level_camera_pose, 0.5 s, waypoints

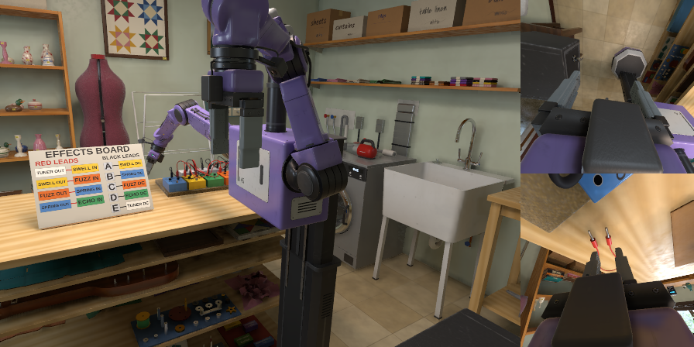R -555 463 1666, -43 90 -5, 11 0 -99, 30. L -38 109 524, 0 100 0, -50 0 86, 94. Base. Camera 1413, 1 26 97, 100 -3 0
R361616667457590495511500401030 L490527381500600500450500586094 B500500500

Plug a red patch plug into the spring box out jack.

R356623665454589495510500401030 L491527381
